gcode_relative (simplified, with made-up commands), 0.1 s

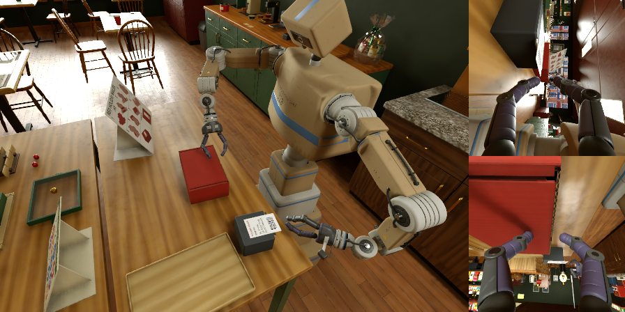R 396 -46 100, 2 57 -82, -100 2 0, 42, tips 0 -30 146, 0 28 146. L 239 372 95, 72 -69 -6, 9 0 100, 20, tips 0 18 146, 0 -18 147. Base. Camera 589 770 825, -25 -71 -66, -95 31 2

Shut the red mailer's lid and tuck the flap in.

T1 G91 G1 X-0.4 Y-0.1 Z-1.6 A0.0 B0.0 C0.0 S41.6
T2 G91 G1 X2.5 Y0.9 Z-3.3 A0.1 B-0.1 C0.2 S20.2
